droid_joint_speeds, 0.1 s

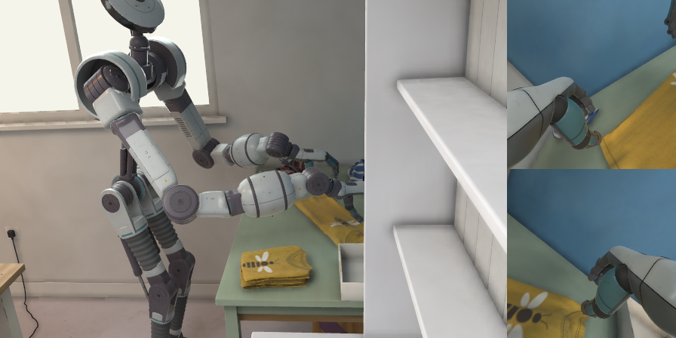R joints 47 21 -36 76 31 -36 5, 883 -80 880, 37 18 -91, 84 36 41, 49, tips 21 22 154, 30 91 154, 6 91 155. L joints 21 22 -23 110 -20 -67 48, 696 228 879, 37 16 -92, -88 -26 -40, 48, tips 21 -22 154, 30 -91 154, 6 -91 155. Torso joints 550. Base. Camera 970 -1756 1685, -26 90 -35, 96 26 -7

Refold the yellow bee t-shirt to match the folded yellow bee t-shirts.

[-0.10, 0.04, 0.17, 0.40, -0.37, -0.57, 0.43, 0.61, 0.000, 0.000, 0.000, 0.000, 0.000, 0.000, 0.000, 0.000, 0.000, 0.24, 0.23, -0.07, 0.06, 0.82, -0.01, -0.46, 0.61, 0.000, 0.000, 0.000, 0.000, 0.000, 0.000, 0.000, 0.000, 0.000, 0.001, 0.000, 0.000, 0.00]
